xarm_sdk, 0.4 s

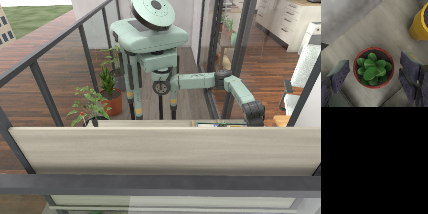R 869 185 81, 34 16 -93, 42 -91 0, 72. Base. Camera 1230 -437 807, -74 31 -59, 40 92 -3
arm.set_servo_cartesian([868.9, 184.8, 80.8, -179.9, -22.0, 24.6])
arm.set_gripper_position(513)
base.move(0.0, 0.0, 0.0)

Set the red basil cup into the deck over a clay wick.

arm.set_servo_cartesian([868.3, 184.5, 81.1, -179.9, -22.0, 24.5])
arm.set_gripper_position(230)
